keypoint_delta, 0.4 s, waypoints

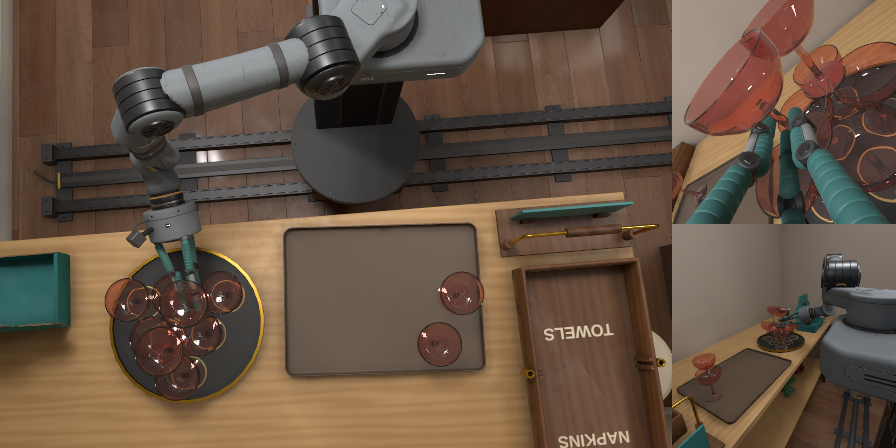R -274 1235 49, 21 32 -92, -97 0 -22, 17. Base. Camera 2253, 1 99 17, 100 -1 0

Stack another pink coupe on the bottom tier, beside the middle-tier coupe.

R499506499484500496517500504 B500500500
